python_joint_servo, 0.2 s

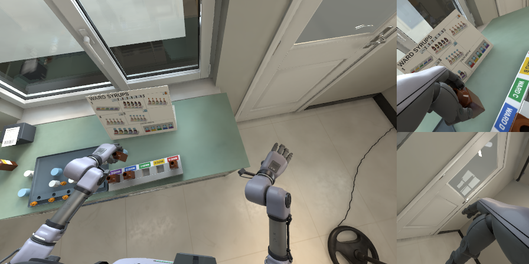R joints -26 7 135 139 58 -140, 390 -304 244, 37 -38 -85, 75 -42 52, 96, tips 15 -12 123, 26 105 124, 5 106 125, -16 106 122, -40 102 103. L joints -31 44 110 29 -38 13, 344 444 129, 0 2 -100, -99 10 0, 36, tips 15 -21 124, 23 -73 125, 5 -72 125, -12 -43 55, -28 -40 51. Torso joints 609. Base. Camera 216 6 916, 36 4 -93, 10 -99 0
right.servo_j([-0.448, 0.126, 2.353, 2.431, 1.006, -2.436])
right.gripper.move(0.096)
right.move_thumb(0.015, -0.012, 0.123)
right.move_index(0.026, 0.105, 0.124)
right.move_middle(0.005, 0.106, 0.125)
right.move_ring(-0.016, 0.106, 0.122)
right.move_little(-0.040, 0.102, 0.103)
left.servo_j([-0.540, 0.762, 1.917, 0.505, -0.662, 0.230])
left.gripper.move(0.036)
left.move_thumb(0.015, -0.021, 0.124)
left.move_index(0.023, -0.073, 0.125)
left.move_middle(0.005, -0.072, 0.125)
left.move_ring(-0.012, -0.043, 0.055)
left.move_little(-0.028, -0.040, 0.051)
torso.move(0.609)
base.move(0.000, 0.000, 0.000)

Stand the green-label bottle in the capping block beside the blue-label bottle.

left.servo_j([-0.511, 0.826, 1.959, 0.926, -0.716, -0.343])
left.gripper.move(0.021)
left.move_thumb(0.018, -0.050, 0.115)
left.move_index(0.022, -0.058, 0.122)
left.move_middle(0.005, -0.057, 0.120)
left.move_ring(-0.012, -0.042, 0.055)
left.move_little(-0.027, -0.039, 0.052)
